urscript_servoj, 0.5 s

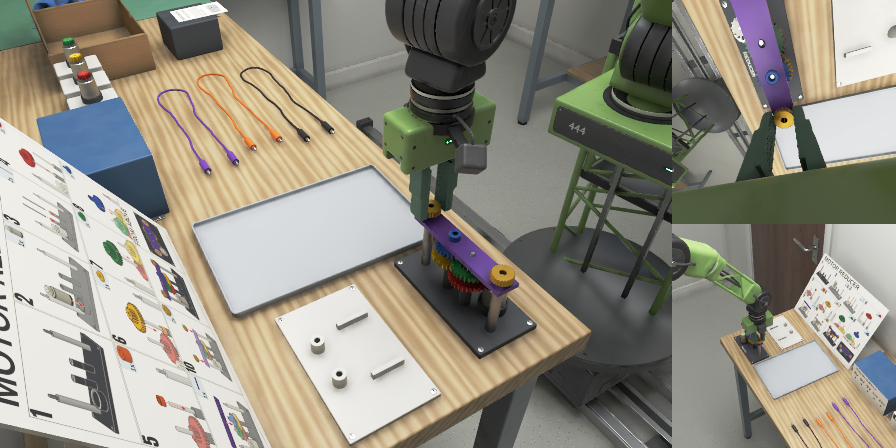R joints -5 27 117 0 37 -76, 722 60 93, 0 0 -100, 99 -16 0, 23. Torso joints 552. Camera 1102 401 514, -44 -62 -66, -80 60 -4
servoj([-0.0904, 0.4689, 2.0337, 0.0019, 0.6383, -1.3219])
rq_move(198)
set_torso([0.552])

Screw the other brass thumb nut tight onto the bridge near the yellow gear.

servoj([-0.0907, 0.4694, 2.0336, 0.0002, 0.6375, -0.5098])
rq_move(254)
